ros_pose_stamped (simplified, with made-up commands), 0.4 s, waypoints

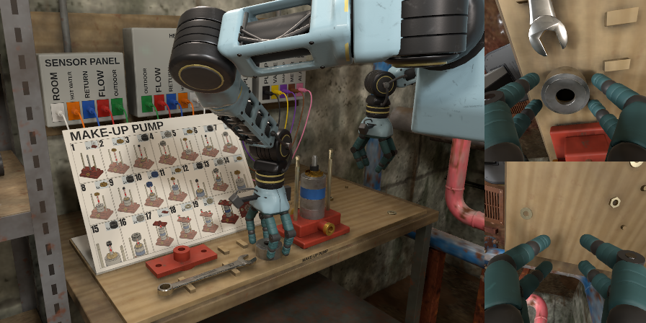R 358 -330 126, 1 0 -100, 100 2 1, 33, tips 18 -25 131, 19 25 131, -19 25 132, -19 -24 131. L 392 91 38, 0 0 -100, 93 -37 0, 59, tips 19 38 131, 19 -37 131, -19 -37 131, -19 38 131. Base. Camera -110 757 464, 63 -73 -28, -76 -65 0
right_pose: {position: {x: 0.3575, y: -0.3299, z: 0.1256}, orientation: {x: 0.700, y: 0.714, z: 0.003, w: 0.003}}
right_gripper: {position: 0.0329}
right_thumb: {thumb_x: 0.0183, thumb_y: -0.0245, thumb_z: 0.1314}
right_index: {index_x: 0.0186, index_y: 0.0245, index_z: 0.1313}
right_middle: {middle_x: -0.0186, middle_y: 0.0246, middle_z: 0.1316}
right_ring: {ring_x: -0.0186, ring_y: -0.0244, ring_z: 0.1313}
left_pose: {position: {x: 0.3915, y: 0.0907, z: 0.0377}, orientation: {x: -0.827, y: -0.562, z: 0.000, w: 0.000}}
left_gripper: {position: 0.0587}
left_thumb: {thumb_x: 0.0186, thumb_y: 0.0377, thumb_z: 0.1310}
left_index: {index_x: 0.0186, index_y: -0.0372, index_z: 0.1312}
left_middle: {middle_x: -0.0186, middle_y: -0.0372, middle_z: 0.1311}
left_ring: {ring_x: -0.0186, ring_y: 0.0377, ring_z: 0.1313}
base: {forward: 0.0000, left: 0.0000, turn_left: 0.000}

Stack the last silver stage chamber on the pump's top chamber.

right_pose: {position: {x: 0.3576, y: -0.3300, z: 0.1257}, orientation: {x: 0.700, y: 0.714, z: 0.003, w: 0.003}}
right_gripper: {position: 0.0326}
right_thumb: {thumb_x: 0.0183, thumb_y: -0.0243, thumb_z: 0.1317}
right_index: {index_x: 0.0186, index_y: 0.0246, index_z: 0.1313}
right_middle: {middle_x: -0.0186, middle_y: 0.0247, middle_z: 0.1316}
right_ring: {ring_x: -0.0186, ring_y: -0.0244, ring_z: 0.1314}
left_pose: {position: {x: 0.3917, y: 0.0906, z: 0.0380}, orientation: {x: -0.827, y: -0.562, z: 0.000, w: -0.001}}
left_gripper: {position: 0.0344}
left_thumb: {thumb_x: 0.0186, thumb_y: 0.0248, thumb_z: 0.1310}
left_index: {index_x: 0.0186, index_y: -0.0252, index_z: 0.1312}
left_middle: {middle_x: -0.0186, middle_y: -0.0252, middle_z: 0.1311}
left_ring: {ring_x: -0.0186, ring_y: 0.0257, ring_z: 0.1313}
base: {forward: -0.0001, left: 0.0000, turn_left: 0.000}
